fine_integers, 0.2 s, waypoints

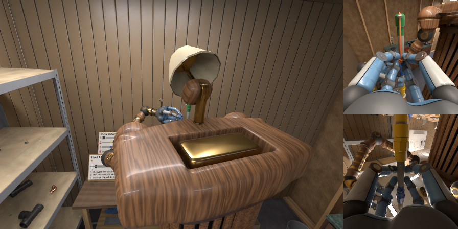R 442 -169 517, -40 92 1, -65 -29 71, 30, tips 0 -25 178, 25 0 178, 0 25 179, -24 -1 178. L 486 -120 672, -70 -71 3, -51 53 67, 3, tips 0 15 179, 16 1 179, 2 -8 183, -8 2 183. Base. Camera -453 298 1127, 86 -33 -39, -33 -94 5
44209,-16866,51664,-11471,16830,20276,2954,0,-2462,17831,2493,17,17785,19,2452,17883,-2447,-69,17816,48611,-11981,67214,10703,-11068,433,316,0,1470,17851,1564,66,17876,245,-806,18250,-835,220,18296,0,0,0

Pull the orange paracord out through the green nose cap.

44182,-16869,51756,-11469,16819,20280,1491,100,-1592,17395,1185,-569,17186,-617,1416,17355,-1352,698,17242,48597,-11984,67214,10703,-11069,432,0,0,1181,17699,1091,-22,17659,42,114,17759,193,24,17796,-7,-7,-3
